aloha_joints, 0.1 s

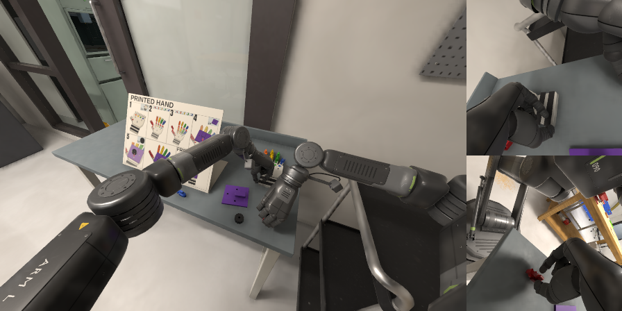R joints 88 66 -84 115 123 -76 -99, 359 -202 25, 18 20 -96, -74 67 0, 5, tips 15 32 124, 16 61 126, 6 44 74, -10 41 66, -21 39 59. L joints 90 -15 -82 44 101 -61 -38, 514 -236 26, 0 -1 -100, 2 100 -1, 5, tips 15 -32 125, 16 -61 125, 6 -44 74, -10 -40 66, -21 -40 60. Torso joints 213. Base. Head -14 32. Camera 141 -24 470, 76 -20 -62, -24 -97 3
[1.579, -0.264, -1.432, 0.765, 1.762, -1.067, -0.671, 0.05, 0.015, -0.032, 0.125, 0.016, -0.061, 0.125, 0.006, -0.044, 0.074, -0.010, -0.040, 0.066, -0.021, -0.040, 0.060, 1.532, 1.148, -1.471, 2.006, 2.151, -1.329, -1.736, 0.05, 0.015, 0.032, 0.124, 0.016, 0.061, 0.126, 0.006, 0.044, 0.074, -0.010, 0.041, 0.066, -0.021, 0.039, 0.059, 0.213, 0.000, 0.000, 0.000, -0.240, 0.551]

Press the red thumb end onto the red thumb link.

[1.576, -0.267, -1.437, 0.758, 1.758, -1.068, -0.671, 0.07, 0.016, -0.032, 0.125, 0.015, -0.065, 0.127, 0.006, -0.043, 0.074, -0.010, -0.040, 0.066, -0.021, -0.040, 0.060, 1.531, 1.147, -1.471, 2.002, 2.151, -1.330, -1.738, 0.05, 0.014, 0.032, 0.124, 0.016, 0.061, 0.126, 0.006, 0.044, 0.074, -0.010, 0.041, 0.066, -0.021, 0.039, 0.058, 0.212, 0.000, 0.000, 0.000, -0.240, 0.551]
